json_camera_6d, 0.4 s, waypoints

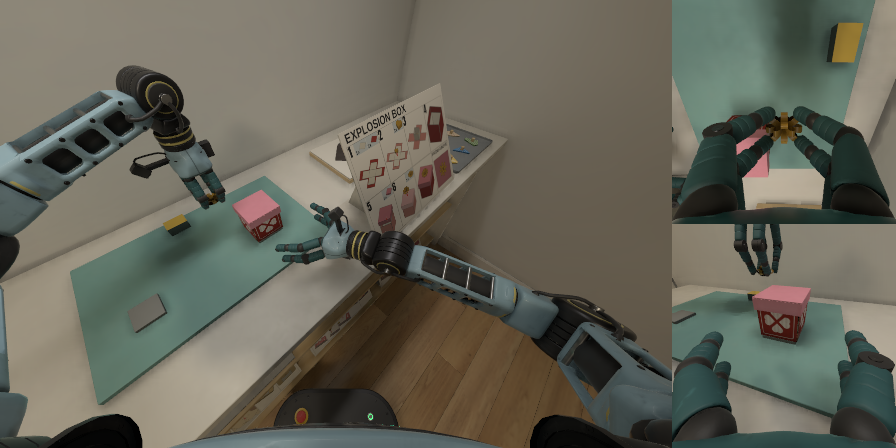R -82 17 530, -87 -18 46, 45 -68 59, 112, tips 19 -70 129, 19 71 129, -19 70 129, -19 -70 128. L -296 -64 523, -1 65 76, -69 -55 46, 17, tips 19 17 130, 19 -17 130, -19 -20 130, -19 20 131. Base. Camera 1283, 0 -66 -75
{"right": {"position": [-0.082, 0.017, 0.530], "rotation": [-0.201, -0.715, -0.669, 0.447, -0.675, 0.587], "gripper": 0.112, "thumb": [0.019, -0.070, 0.129], "index": [0.019, 0.071, 0.129], "middle": [-0.019, 0.070, 0.129], "ring": [-0.019, -0.070, 0.128]}, "left": {"position": [-0.296, -0.064, 0.523], "rotation": [-0.719, 0.521, -0.460, -0.695, -0.550, 0.463], "gripper": 0.017, "thumb": [0.019, 0.017, 0.130], "index": [0.019, -0.017, 0.130], "middle": [-0.019, -0.020, 0.130], "ring": [-0.019, 0.020, 0.131]}, "base": [0.000, 0.000, 0.000]}

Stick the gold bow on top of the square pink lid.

{"right": {"position": [-0.082, 0.017, 0.530], "rotation": [-0.201, -0.715, -0.670, 0.447, -0.675, 0.587], "gripper": 0.112, "thumb": [0.019, -0.070, 0.129], "index": [0.019, 0.071, 0.129], "middle": [-0.019, 0.071, 0.129], "ring": [-0.019, -0.070, 0.128]}, "left": {"position": [-0.206, -0.068, 0.520], "rotation": [-0.720, 0.522, -0.458, -0.694, -0.547, 0.467], "gripper": 0.015, "thumb": [0.018, 0.017, 0.130], "index": [0.019, -0.015, 0.129], "middle": [-0.019, -0.015, 0.129], "ring": [-0.019, 0.013, 0.129]}, "base": [0.000, 0.000, 0.000]}
